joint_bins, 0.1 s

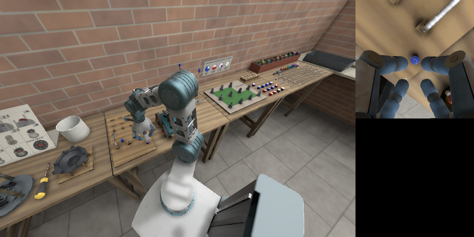R joints 71 -75 3 127 0 50 120, 406 -135 938, 0 0 -100, -43 -90 0, 36, tips 0 -28 157, 27 0 157, 0 27 157, -27 0 157. Torso joints 587. Base. Head -54 46. Camera -13 98 1560, 40 -56 -72, -81 -59 0

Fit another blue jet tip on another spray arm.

128 128 130 129 128 126 124 57 128 128 128 128 128 128 128 128 128 128 128 128 128 128 128 128 128 128
